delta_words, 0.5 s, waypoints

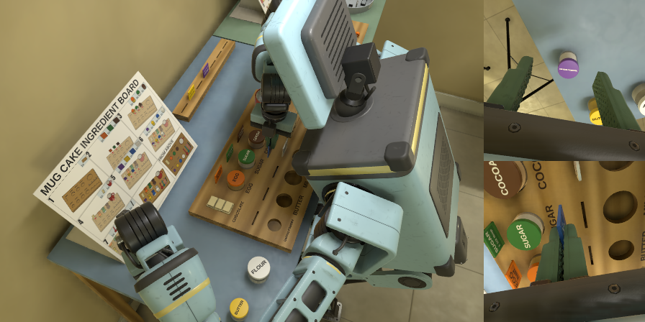R 75 815 644, 0 100 0, 93 0 -38, 2. L -179 796 279, 0 100 0, 85 0 53, 64. Base. Camera 941, -1 81 58, 100 1 0

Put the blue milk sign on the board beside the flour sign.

R right 17 down 46 near 30 cw 1 close 2 L right 0 B500500500
